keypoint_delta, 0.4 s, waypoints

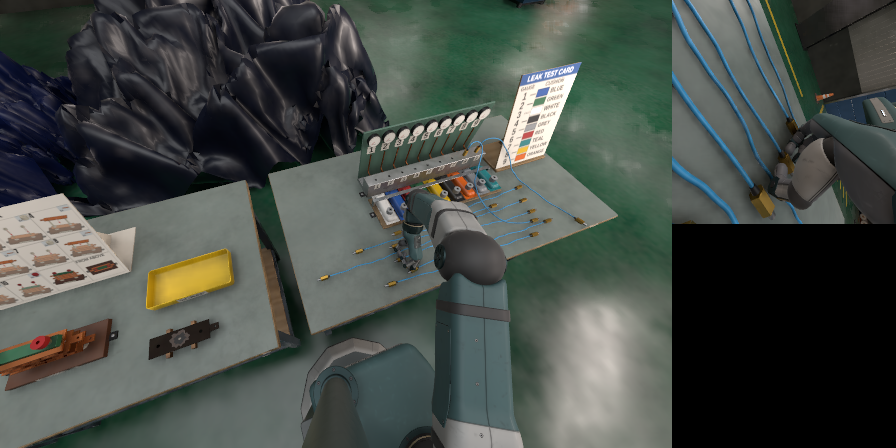R 230 770 296, -40 91 -8, 39 8 -92, 5, tips 17 33 106, 18 63 104, 6 43 74. Base. Head 70 60. Camera 1567, 0 86 50, 100 0 0

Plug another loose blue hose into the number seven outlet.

R502513500501500498497500507t502512494i502491498m500500497 B500500500
